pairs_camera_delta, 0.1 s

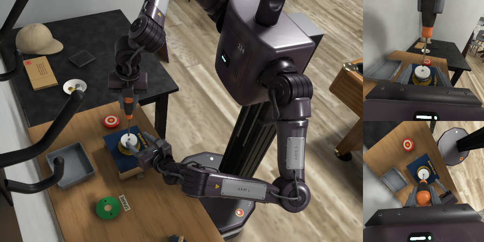R -168 -51 1015, -12 64 76, 99 2 13, 29. L -149 66 1088, -64 -44 63, 77 -43 48, 60. Base. Camera 1047, 12 -64 -76

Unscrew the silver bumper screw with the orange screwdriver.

R: position x=+1 y=+2 z=+1 rotation rx=-3.2 ry=+18.3 rz=+21.6 grip=-29 | L: position x=+1 y=+1 z=+1 rotation rx=+0.2 ry=-0.1 rz=+0.2 | base forward=+0 left=+0 turn_left=+0.0
